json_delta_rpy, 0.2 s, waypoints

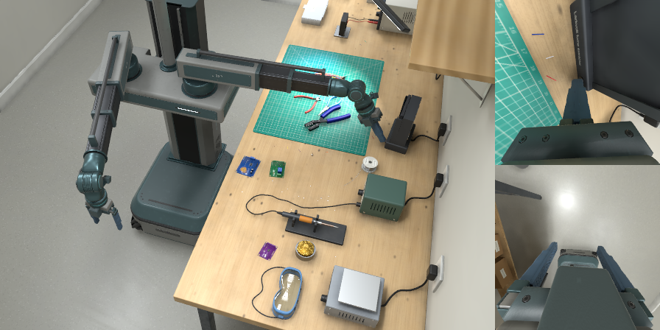R 689 59 -15, 0 0 -100, 0 -100 0, 80. L 44 927 28, 9 57 -82, 13 81 58, 0. Camera 1408 816 1399, -61 -20 -77, -30 95 -1

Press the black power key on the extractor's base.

{"right": {"position": {"x": 0.0, "y": 0.0, "z": -0.1}, "rotation": {"roll": 0.1, "pitch": 0.0, "yaw": 0.0}}, "left": {"position": {"x": 0.6, "y": 3.9, "z": 0.3}}}
